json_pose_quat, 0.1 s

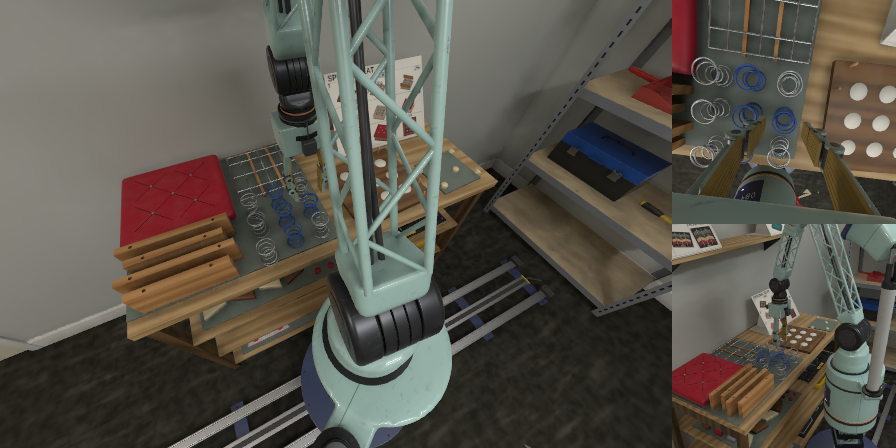R 376 -264 127, 0 0 -100, -53 -85 0, 72. Base. Head -58 54. Camera 19 148 687, 31 -50 -81, -85 -53 0
{"arm": {"position": [0.376, -0.264, 0.127], "rotation": [0.001, 0.961, -0.275, 0.001], "gripper": 0.072}, "base": [0.000, 0.000, 0.000], "head": [-1.012, 0.944]}

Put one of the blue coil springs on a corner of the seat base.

{"arm": {"position": [0.376, -0.263, 0.123]}}
